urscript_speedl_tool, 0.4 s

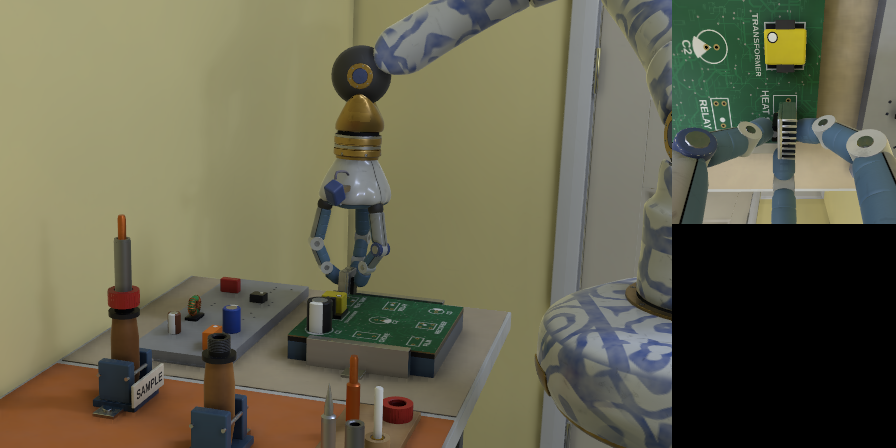R 28 391 1322, -3 100 -8, -68 4 73, 17, tips 0 -17 146, 14 8 146, -14 8 145. Base. Camera 455, 1 24 97, 100 -2 0

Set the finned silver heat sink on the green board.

speedl(in_tool([0.003, 0.001, 0.005, -0.02, -0.12, -0.03]), a=5)
rq_move(252)
set_thumb([0.000, 0.000, 0.000])
set_index([-0.001, -0.003, -0.001])
set_middle([0.000, 0.000, 0.000])
set_base([0.000, 0.000, 0.000])
